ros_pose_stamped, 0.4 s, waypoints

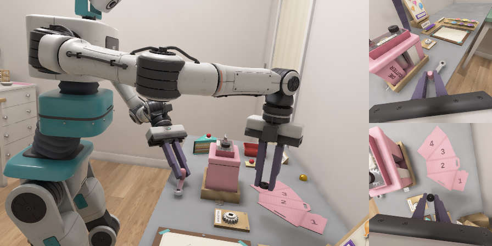R 593 -294 96, 0 1 -100, 82 -58 0, 24. L 393 -138 39, 40 -64 -66, -85 -53 0, 20. Base. Camera 326 -923 396, 7 97 -24, 100 -5 8
right_pose: {position: {x: 0.5933, y: -0.2945, z: 0.0958}, orientation: {x: -0.888, y: -0.460, z: -0.001, w: 0.002}}
right_gripper: {position: 0.0237}
left_pose: {position: {x: 0.3926, y: -0.1382, z: 0.0390}, orientation: {x: 0.797, y: -0.440, z: 0.361, w: 0.202}}
left_gripper: {position: 0.0202}
base: {forward: 0.0000, left: 0.0000, turn_left: 0.000}

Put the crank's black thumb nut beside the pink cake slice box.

right_pose: {position: {x: 0.6071, y: -0.3297, z: 0.0581}, orientation: {x: -0.983, y: -0.186, z: -0.002, w: -0.003}}
right_gripper: {position: 0.0004}
left_pose: {position: {x: 0.3931, y: -0.1372, z: 0.0275}, orientation: {x: 0.797, y: -0.440, z: 0.361, w: 0.201}}
left_gripper: {position: 0.0000}
base: {forward: 0.0000, left: -0.0001, turn_left: 0.000}
